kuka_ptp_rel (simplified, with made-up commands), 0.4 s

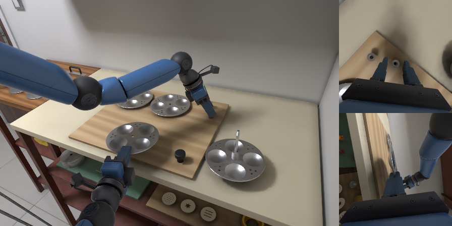R joints -37 -31 117 82 -6 7, 371 32 79, 73 68 -8, 5 5 100, 3. L joints -12 42 56 12 -73 154, 740 33 49, 37 -28 -88, -60 -80 0, 42. Torso joints 699. Base. Camera 175 -444 550, 50 65 -57, 76 -64 -7

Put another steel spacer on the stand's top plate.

R: PTP_REL {A1 0.03, A2 -0.22, A3 1.31, A4 19.07, A5 -0.32, A6 -18.77}
R: GRIP(0.0)
L: PTP_REL {A1 -0.19, A2 0.80, A3 -4.14, A4 0.15, A5 3.30, A6 -0.55}
